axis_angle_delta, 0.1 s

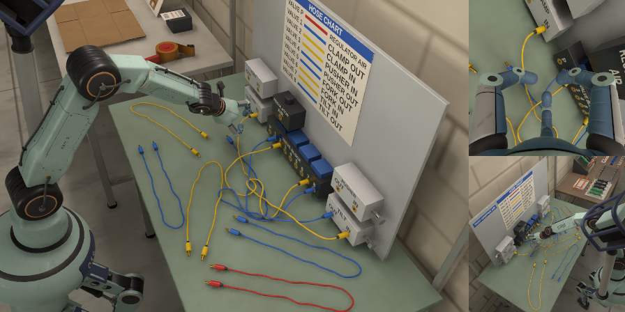R 521 383 132, 49 48 -73, 80 -57 17, 33, tips 0 -25 133, 21 12 132, -21 12 133. Base. Camera 485 -798 1105, 1 72 -70, 100 -2 0

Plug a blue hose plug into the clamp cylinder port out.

position: -0.7 0.4 -0.2; rotation: 0.03 0.96 0.29 4.2; gripper: 3.3; index: 0.0 0.0 0.0; middle: 0.1 -0.1 0.0
base: 0.0 0.0 0.0
